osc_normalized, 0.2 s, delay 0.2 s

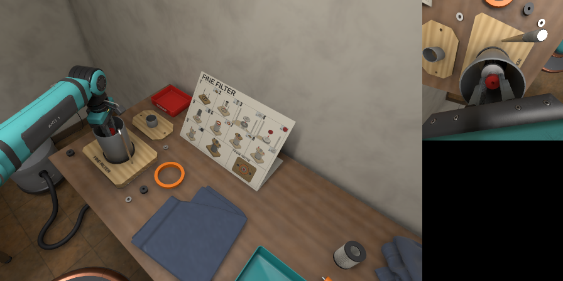R 614 191 980, 0 0 -100, -91 -42 0, 27. Base. Camera 281 -432 1654, 56 33 -76, 52 -85 1

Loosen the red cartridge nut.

[0.000, 0.000, 0.000, -0.004, 0.004, 0.254, 1.00, 0.000, 0.000, 0.000]
